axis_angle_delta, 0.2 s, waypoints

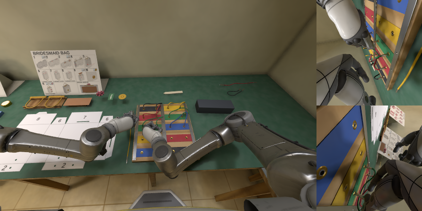R 480 -5 59, 79 -37 -49, 42 91 0, 0, tips 18 41 123, 19 65 123, 7 48 69, -11 46 62. L 516 146 107, 86 15 -48, -17 99 0, 20, tips 16 -26 122, 17 -76 123, 7 -47 80, -11 -44 71. Base. Head -2 49. Camera 133 -2 628, 66 -3 -75, -4 -100 0

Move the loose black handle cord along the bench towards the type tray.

right position: 0.6 0.2 4.6; rotation: -0.75 -0.03 -0.66 0.2; gripper: 2.1; thumb: -0.3 -1.6 -0.1; index: -0.2 1.3 0.0; middle: 0.0 -0.1 1.0; ring: 0.0 -0.2 0.8
left position: 0.0 -0.1 -0.1; rotation: -0.72 -0.60 -0.34 0.5; gripper: 2.0; thumb: 0.0 0.0 0.0; index: 0.0 0.1 0.0; middle: 0.0 0.0 -0.1; ring: 0.0 0.0 0.0
base: 0.0 0.0 0.0
